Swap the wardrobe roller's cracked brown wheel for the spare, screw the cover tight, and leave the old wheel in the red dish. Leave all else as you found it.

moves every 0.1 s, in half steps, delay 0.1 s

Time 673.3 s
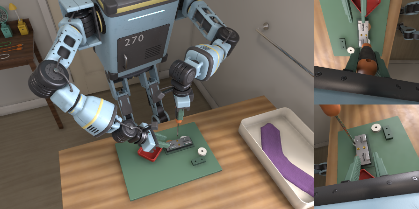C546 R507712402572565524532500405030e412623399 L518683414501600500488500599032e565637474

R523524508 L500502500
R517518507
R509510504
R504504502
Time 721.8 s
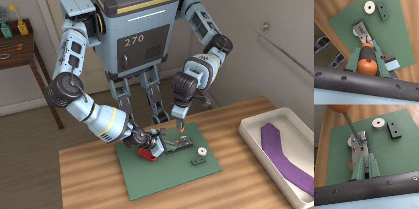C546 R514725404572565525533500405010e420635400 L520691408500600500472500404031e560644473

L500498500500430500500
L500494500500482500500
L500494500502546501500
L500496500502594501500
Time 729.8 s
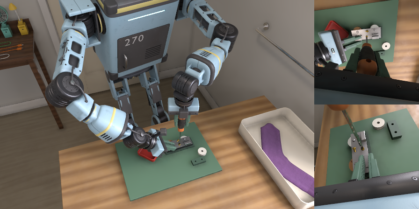C546 R514725404572565525533500405010e420635400 L520690408500600500600500497031e563631471

hold
L500504500
hold
hold
L500504500500450500500e499514502
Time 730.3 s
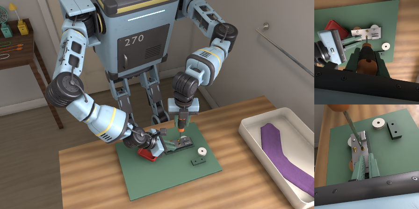C546 R514725404572565525533500405010e420635400 L520691408500600500600500500031e563631471

L502504501501402498500
L502504501501382498500
L502504501500380500500
L501504503500380500500
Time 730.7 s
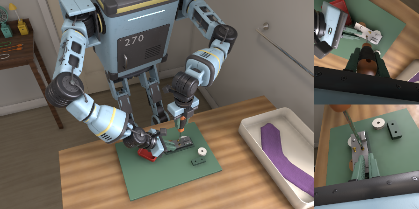C546 R514725405572565525533500405010e420635400 L520691408500600501570499571031e563633472

L501504503500380500500
L499504502501380498500
L499502502501380498500
L499502502501380498500
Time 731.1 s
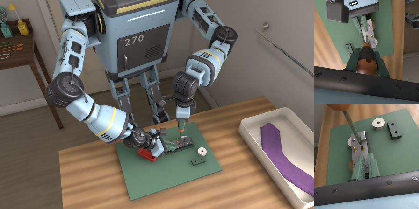C546 R514725405572565525533500405010e420635400 L520691408500600501490499600031e563635472

L499502502500380500500
L499502502500380500500
L499502502499382497500e498520504
L497502501501382498500
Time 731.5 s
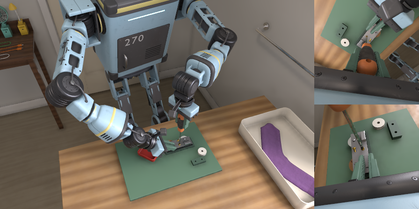C546 R514725405572565525533500405010e420635400 L520690409500600500417500555031e563638473

L497502501501382498500
L497502501500382500500
L498502499500382500500
L498502499501382498500
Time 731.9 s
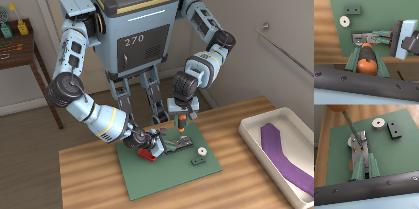C546 R514725404572565525533500405010e420635400 L520690409500600500402500481031e562640473

L498502499501382498500
L498502499501382498500
L500502500500382500500
L500502500500380500500
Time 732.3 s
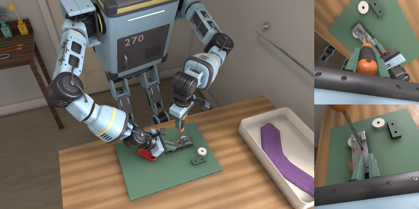C546 R514725404572565525533500405010e420635400 L520690408500600501451501413031e561643473

L500500500501390498500e488522503
L500496500501430498500
L500494500502484501500
L500494500501546503500
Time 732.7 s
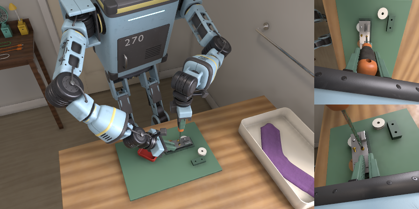C546 R514725404572565525533500405010e420635400 L520690408500600501511501401031e559646474

L500498500499594502500
L500500500499616502500
L501500503499620502500
L501500503499620502500
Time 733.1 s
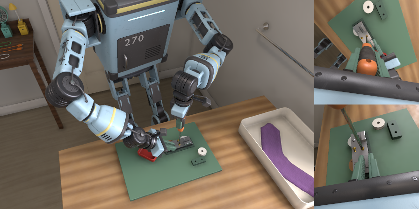C546 R514725404572565525533500405010e420635400 L520690408500600501438500422031e561643473

L502500501499620502500
L502500501499620502500
L503498499499620502500
L502500501499620502500
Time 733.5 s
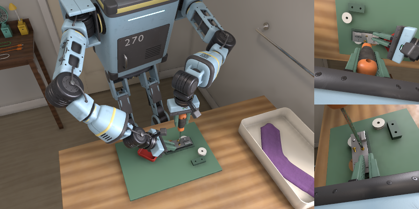C546 R514725404572565525533500405010e420635400 L520690409500600500400500500031e562639473

L503500499499620502500
L501500498499618502500
L501500498500616500500
L501500498500614500500
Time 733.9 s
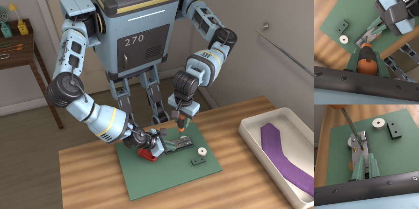C546 R514725404572565525533500405010e420635400 L520690408500600500428500569031e563637473

L501500498501614503500
L500500500501614503500
L500498500499616502500
L501498498499616502500
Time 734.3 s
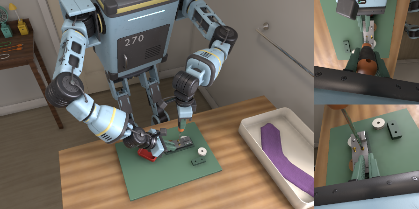C546 R514725404572565525533500405010e420635400 L520690408500600500516500599031e564634472

L501500498501614503500
L499500497500614500500
L498500499499614502500
L498500499499616502500
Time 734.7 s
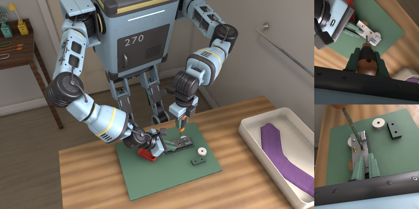C546 R514725404572565525533500405010e420635400 L520690408500600500585500553031e563632472

L498500499499618502500
L498502499500588500500
L498506499500532500500
L500506500500496500500
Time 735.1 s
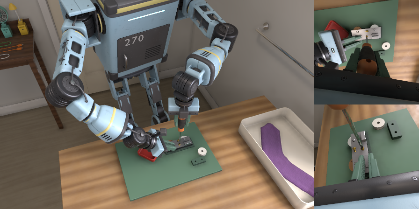C546 R514725404572565525533500405010e420635400 L520690408500600500600500496031e563631471

hold
L500504500
hold
hold
L500504500500450500500e499512502
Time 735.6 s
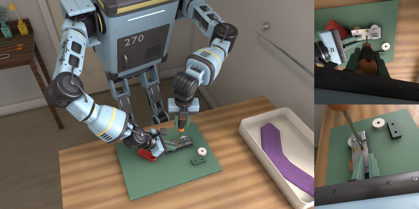C546 R514725405572565525533500405010e420635400 L520690408500600500600500500031e563631471

L502504501500400500500
L502504501501380498500
L502504501501378498500
L501504503501378498500
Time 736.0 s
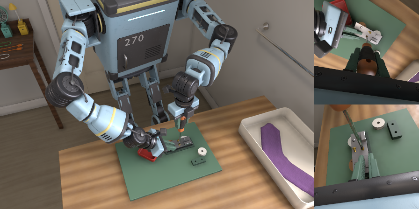C546 R514725405572565525533500405010e420635400 L520690408500600501577499563031e563633472

L501504503498378499500
L501504503500378500500
L499504502500378500500
L499504502501378498500
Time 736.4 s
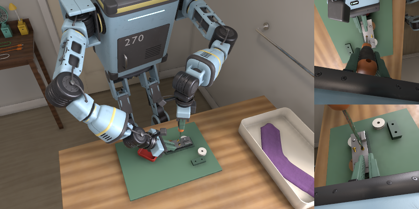C546 R514725405572565525533500405010e420635400 L521690408500600500499500600031e563634472

L499502502501378498500e498520504
L499502502501378498500
L499502502499378497500
L497502501499378497500
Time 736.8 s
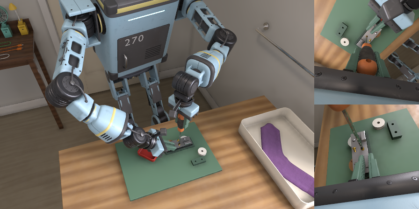C546 R514725405572565525533500405010e420635400 L520690409500600500415500553031e563638473

L497502501501380498500
L498502499500380500500
L498502499500380500500
L498502499501380498500
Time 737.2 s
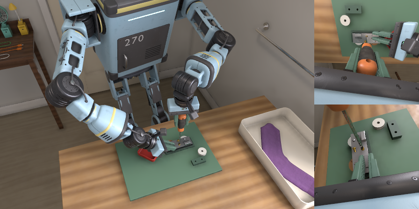C546 R514725404572565525533500405010e420635400 L520690409500600500403500477031e562640473

L498502499501390498500
L500500500500438500500
L500500500500490500500
L500496500500514500500
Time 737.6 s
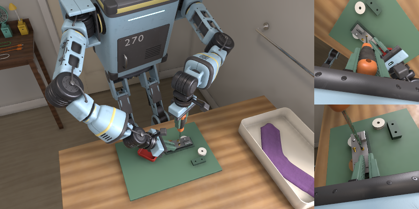C546 R514725404572565525533500405010e420635400 L520690409500600500432500427031e561642473

L500494500500518500500
L500492500500516500500
L500490500500510500500
L500486500500506500500
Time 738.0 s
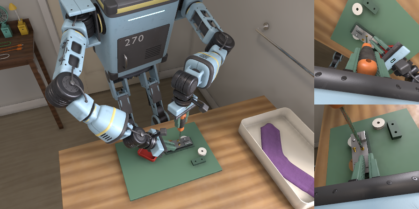C546 R514725404572565525533500405010e420635400 L520689409500600501425500434031e561641473

L501484503500506500500
L505486513500520500500
L509488524499536502500
L510492528499544502500
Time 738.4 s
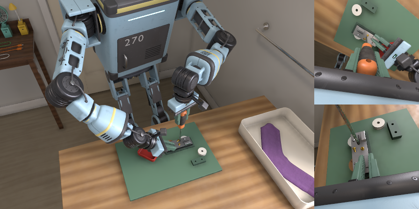C546 R514725404572565525533500405010e420635400 L521686411500600500415500447031e565640474

L510496528502544501500
L506500518502538501500
L501500507500530500500
L499500502500518500500
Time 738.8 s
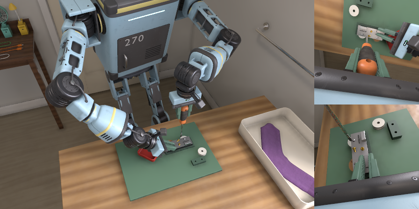C546 R514725404572565525533500405010e420635400 L522685415500600500404500471031e568640476

L500500500
hold
hold
R500494500
R500488500
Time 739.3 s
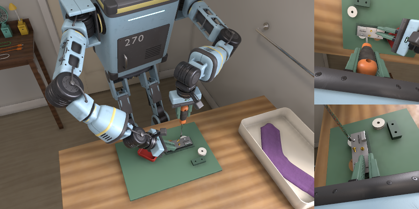C546 R514725404572565525533500405010e420635400 L522685415500600501403500476031e568639476

R500486500
R500488500
R501492498
hold
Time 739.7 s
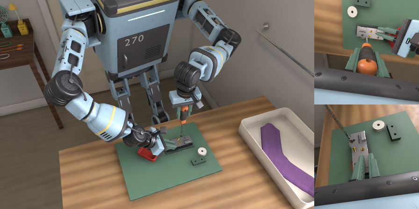C546 R514722404572565525533500405010e420633399 L522685415500600501403500476031e568639476

hold
hold
L501504498
L499510497
L499512497
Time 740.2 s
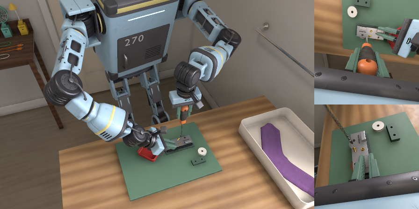C546 R514722404572565525533500405010e420633399 L522686415500600501403500475031e568639476

L498510499
L496506498
L494502499
hold
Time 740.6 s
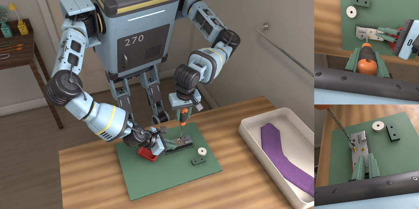C546 R514722404572565525533500405010e420633399 L521688414500600501403500475031e567640476

L496498498
L496498498
L496500498
L496500498
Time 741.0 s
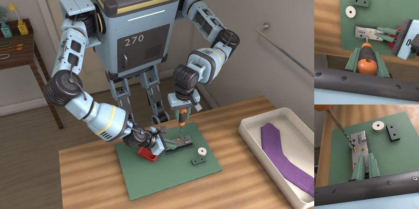C546 R514722404572565525533500405010e420633399 L521688414500600501403500475031e567640475

R502498501 L496500498
hold
hold
L498498499
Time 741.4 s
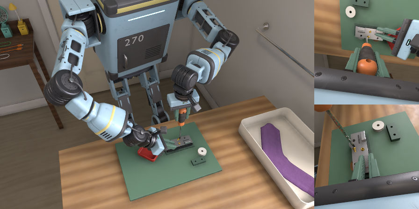C546 R514722404572565525533500406010e420632399 L520688414501600501403501475031e566640475

hold
L498498499
L498498499
L498496499
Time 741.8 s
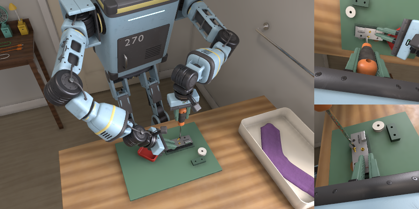C546 R514722404572565525533500406010e420632399 L520688414501600501403501475031e566640475

hold
L500498500
hold
hold
L502490501
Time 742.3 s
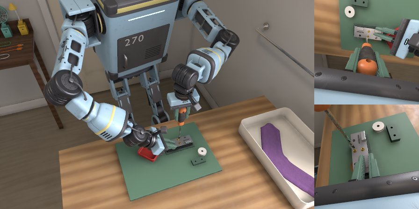C546 R515722404572565525533500405010e420633399 L520687414500600501403500475031e566640475

L509480504
R500494500 L525468507
R500488496 L543462512e529490514
R502486481e505482498 L567468516e545488526
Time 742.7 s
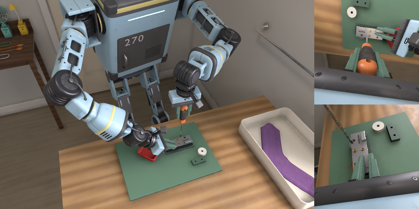C546 R514722404572565525533500405010e420632399 L522683415500600500403500476031e569638476

R502486464e510484498 L589480521e562474538
R502494444e513494499 L603484524e569470547
R502504434 L609486525
R502516444 L605490523
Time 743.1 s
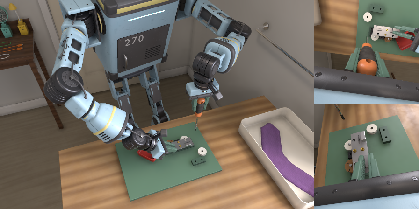C546 R515719397572565525533500405010e422630399 L540678419500600500403500475031e581634483

R501520461 L597490522
R499520482 L574490516
R501516494 L549494512
R500510500500502500500 L524498506
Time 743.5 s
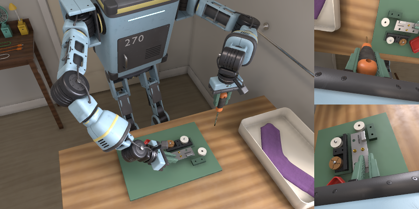C546 R515723388572565525533500406010e425634400 L561675423500600500403500475031e591632493

hold
hold
hold
R500504500
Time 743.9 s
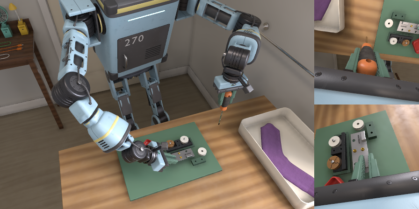C546 R515724388572565524532500405010e425635400 L564675424500600501403500475031e592631495

R500508500
R500514500
R500516500
R500516500
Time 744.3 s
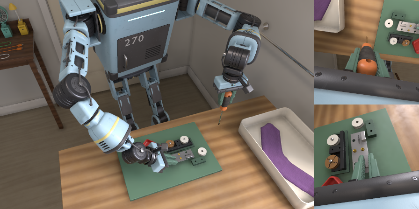C546 R515726388572565524532500405010e426637400 L564675424500600501403500475031e592631495

R500512500
R499510502
R500506500
hold
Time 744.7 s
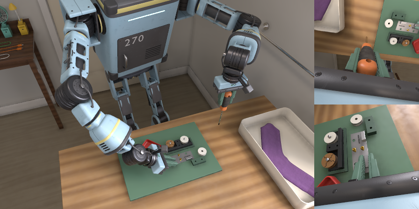C546 R515729388572565525532500405010e427639401 L564675424500600500403500475031e592631495

R500502500500500500514
hold
hold
hold
